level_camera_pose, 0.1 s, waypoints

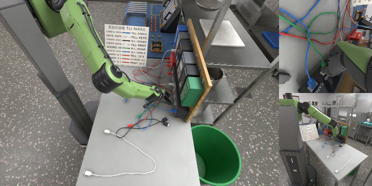R 210 750 500, 76 61 -19, -3 33 94, 0, tips 14 37 124, 16 60 125, 6 45 63, -10 43 56. Base. Camera 1628, 2 79 61, 100 -2 0
R552687375576561481497533594000t500500500i500500500m500500500r500500500 B500500500

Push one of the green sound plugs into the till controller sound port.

R554688375576562484497528596000t501509497i501491497
